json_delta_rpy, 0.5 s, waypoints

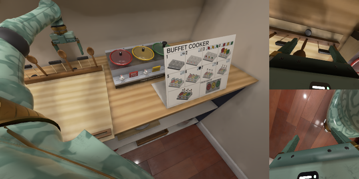R 83 -323 407, -26 0 -97, -1 100 0, 110. L 446 663 987, -7 -7 -99, 73 -69 0, 110. Base. Head 30 50. Camera 157 39 1309, 56 32 -77, 50 -87 0

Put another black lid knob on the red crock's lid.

{"right": {"position": {"x": 0.0, "y": 0.1, "z": 0.0}}, "left": {"position": {"x": 0.0, "y": 0.8, "z": -111.4}}, "base": {"forward": -0.1, "left": 0.0, "turn_left": 0.0}}
